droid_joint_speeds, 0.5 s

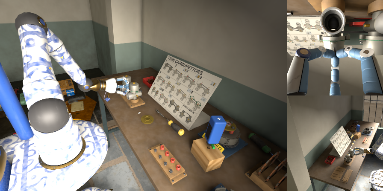R joints -91 43 -34 132 68 -50 -60, 463 280 965, 96 -2 -27, 16 86 49, 2, tips 0 -11 132, 10 6 132, -4 3 131. Torso joints 537. Base. Camera 118 -483 1410, 44 73 -52, 86 -50 2

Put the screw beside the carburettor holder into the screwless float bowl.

[0.04, 0.10, 0.05, 0.01, -0.06, -0.16, 0.38, 1.00, 0.000, 0.000, 0.000, 0.000, 0.000, 0.000, 0.000, 0.000, 0.000, 0.000, 0.000, 0.000, 0.000]
